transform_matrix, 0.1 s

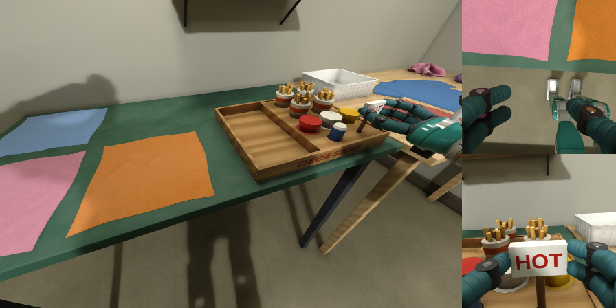R 412 -483 103, 100 0 0, 0 -100 0, 52, tips 0 -35 145, 12 34 146, -12 34 146. L 362 241 163, 0 0 -100, 1 -100 0, 54, tips 0 36 146, 12 -35 146, -12 -35 147. Base. Head -20 40. Camera 188 -29 273, 72 -26 -64, -34 -94 0
right matrix: -0.002 0.000 1.000 0.412 0.002 -1.000 0.000 -0.483 1.000 0.002 0.002 0.103; gripper: 0.052; thumb: 0.000 -0.035 0.145; index: 0.012 0.034 0.146; middle: -0.012 0.034 0.146
left matrix: 1.000 0.008 0.004 0.362 0.008 -1.000 0.000 0.241 0.004 0.000 -1.000 0.163; gripper: 0.054; thumb: 0.000 0.036 0.146; index: 0.012 -0.035 0.146; middle: -0.012 -0.035 0.147
base: 0.000 0.000 0.000
head: -0.350 0.700

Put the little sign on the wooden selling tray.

right matrix: -0.003 0.000 1.000 0.412 0.002 -1.000 0.000 -0.483 1.000 0.002 0.003 0.099; gripper: 0.037; thumb: 0.000 -0.029 0.144; index: 0.012 0.029 0.146; middle: -0.012 0.030 0.146
left middle: -0.012 -0.036 0.147
